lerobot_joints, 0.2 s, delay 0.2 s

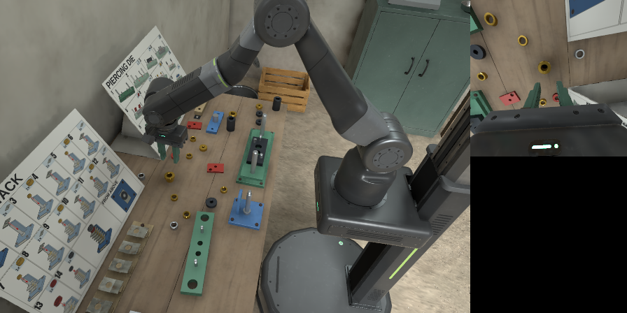R joints -6 52 74 0 54 105, 634 -6 72, -1 0 -100, 99 -15 -1, 32. Torso joints 465. Base. Camera 381 665 775, 6 -71 -70, -99 -14 6
{"j1.pos": -5.9, "j2.pos": 52.1, "j3.pos": 74.0, "j4.pos": -0.1, "j5.pos": 54.2, "j6.pos": 104.7, "grip.pos": 29, "t1.pos": 464.9, "forward.pos": 0.0, "left.pos": 0.0, "turn_left.pos": 0.0}

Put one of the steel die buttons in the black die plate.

{"j1.pos": -8.5, "j2.pos": 61.4, "j3.pos": 57.0, "j4.pos": 0.0, "j5.pos": 61.6, "j6.pos": 108.7, "grip.pos": 29, "t1.pos": 464.9, "forward.pos": 0.0, "left.pos": -0.2, "turn_left.pos": 0.0}
